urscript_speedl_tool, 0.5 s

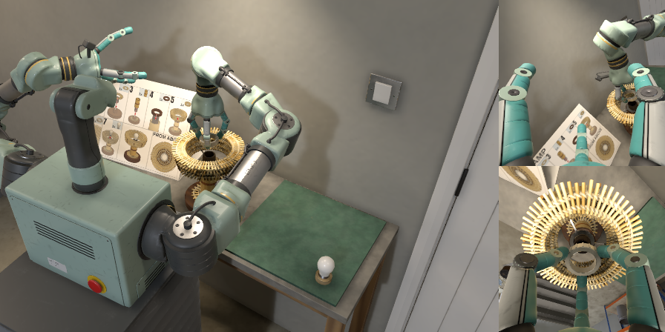R -94 789 1153, 0 100 0, 87 0 -49, 48, tips 0 -31 145, 29 17 146, -28 16 146. L -291 571 1180, 90 7 43, 43 0 -90, 142, tips 0 82 147, 71 -41 147, -71 -41 147. Base. Camera 1034, 2 61 79, 100 -3 0

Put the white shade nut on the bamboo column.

speedl(in_tool([0.000, 0.001, 0.031, 0.00, 0.00, -0.63]), a=5) # right
rq_move(194) # right
set_thumb([0.000, 0.000, 0.000]) # right
set_index([0.000, 0.000, 0.000]) # right
set_middle([0.000, 0.000, 0.000]) # right
speedl(in_tool([0.000, 0.000, 0.000, 0.00, 0.00, 0.00]), a=5) # left
rq_move(0) # left
set_thumb([0.000, 0.000, 0.000]) # left
set_index([0.000, 0.000, 0.000]) # left
set_middle([0.000, 0.000, 0.000]) # left
set_base([0.000, 0.000, 0.000])
